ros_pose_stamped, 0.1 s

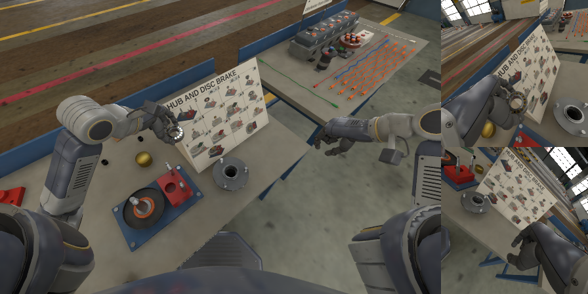R 380 -310 209, 0 0 -100, 71 71 0, 6, tips 15 32 124, 15 63 125, 6 43 74, -10 40 66, -21 40 59. L 423 143 232, 0 -38 -93, -100 1 0, 31, tips 14 -16 124, 16 -81 125, 6 -45 63, -10 -43 56, -22 -42 51. Base. Head 0 57. Camera 103 0 654, 54 0 -84, 0 -100 0
right_pose: {position: {x: 0.3805, y: -0.3096, z: 0.2091}, orientation: {x: 0.383, y: 0.924, z: -0.001, w: 0.002}}
right_gripper: {position: 0.0064}
right_thumb: {thumb_x: 0.0151, thumb_y: 0.0318, thumb_z: 0.1240}
right_index: {index_x: 0.0155, index_y: 0.0631, index_z: 0.1250}
right_middle: {middle_x: 0.0061, middle_y: 0.0434, middle_z: 0.0744}
right_ring: {ring_x: -0.0096, ring_y: 0.0403, ring_z: 0.0662}
right_little: {little_x: -0.0211, little_y: 0.0396, little_z: 0.0593}
left_pose: {position: {x: 0.4225, y: 0.1426, z: 0.2322}, orientation: {x: 0.692, y: -0.696, z: 0.135, w: 0.137}}
left_gripper: {position: 0.0315}
left_thumb: {thumb_x: 0.0140, thumb_y: -0.0164, thumb_z: 0.1241}
left_index: {index_x: 0.0163, index_y: -0.0809, index_z: 0.1254}
left_middle: {middle_x: 0.0063, middle_y: -0.0449, middle_z: 0.0627}
left_ring: {ring_x: -0.0100, ring_y: -0.0431, ring_z: 0.0558}
left_little: {little_x: -0.0220, little_y: -0.0420, little_z: 0.0505}
base: {forward: 0.0000, left: 0.0000, turn_left: 0.000}
head: {pan: 0.002, tilt: 0.999}

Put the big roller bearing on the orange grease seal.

right_pose: {position: {x: 0.3802, y: -0.3083, z: 0.2096}, orientation: {x: 0.383, y: 0.924, z: -0.001, w: 0.002}}
right_gripper: {position: 0.0069}
right_thumb: {thumb_x: 0.0151, thumb_y: 0.0317, thumb_z: 0.1241}
right_index: {index_x: 0.0156, index_y: 0.0631, index_z: 0.1248}
right_middle: {middle_x: 0.0061, middle_y: 0.0435, middle_z: 0.0746}
right_ring: {ring_x: -0.0097, ring_y: 0.0404, ring_z: 0.0655}
right_little: {little_x: -0.0217, little_y: 0.0396, little_z: 0.0587}
left_pose: {position: {x: 0.4223, y: 0.1441, z: 0.2327}, orientation: {x: 0.692, y: -0.696, z: 0.135, w: 0.137}}
left_gripper: {position: 0.0164}
left_thumb: {thumb_x: 0.0203, thumb_y: -0.0596, thumb_z: 0.1089}
left_index: {index_x: 0.0210, index_y: -0.0337, index_z: 0.1080}
left_middle: {middle_x: 0.0063, middle_y: -0.0450, middle_z: 0.0626}
left_ring: {ring_x: -0.0101, ring_y: -0.0433, ring_z: 0.0557}
left_little: {little_x: -0.0217, little_y: -0.0420, little_z: 0.0504}
base: {forward: -0.0040, left: -0.0107, turn_left: 0.031}
